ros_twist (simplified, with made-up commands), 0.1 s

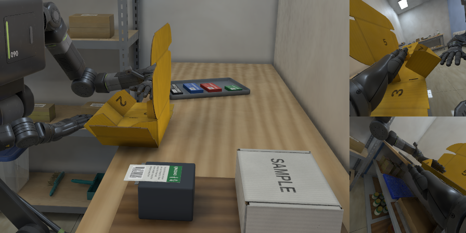R 220 47 759, 23 53 -81, 32 75 58, 29, tips 56 104 74, 27 143 96, 4 153 102, -18 145 97, -40 123 85. L 384 183 848, -13 -68 -72, -39 71 -59, 30, tips 55 -104 74, 27 -144 97, 4 -153 102, -18 -145 97, -40 -123 85. Base. Camera 890 -1153 1302, -25 91 -32, 96 27 1

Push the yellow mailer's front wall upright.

right_twist: {linear: {x: 0.029, y: 0.016, z: 0.053}, angular: {x: 0.02, y: -0.04, z: -0.03}}
right_gripper: {position: 0.029}
right_thumb: {thumb_x: 0.000, thumb_y: 0.000, thumb_z: 0.000}
right_index: {index_x: 0.000, index_y: 0.000, index_z: 0.000}
right_middle: {middle_x: 0.000, middle_y: 0.000, middle_z: 0.000}
right_ring: {ring_x: 0.000, ring_y: 0.000, ring_z: 0.000}
right_little: {little_x: 0.000, little_y: 0.000, little_z: 0.000}
left_twist: {linear: {x: 0.000, y: 0.000, z: 0.000}, angular: {x: 0.00, y: 0.00, z: 0.00}}
left_gripper: {position: 0.030}
left_thumb: {thumb_x: 0.000, thumb_y: 0.000, thumb_z: 0.000}
left_index: {index_x: 0.000, index_y: 0.000, index_z: 0.000}
left_middle: {middle_x: 0.000, middle_y: 0.000, middle_z: 0.000}
left_ring: {ring_x: 0.000, ring_y: 0.000, ring_z: 0.000}
left_little: {little_x: -0.004, little_y: 0.011, little_z: 0.004}
cmd_vel: {linear: {x: 0.000, y: 0.000}, angular: {z: 0.00}}
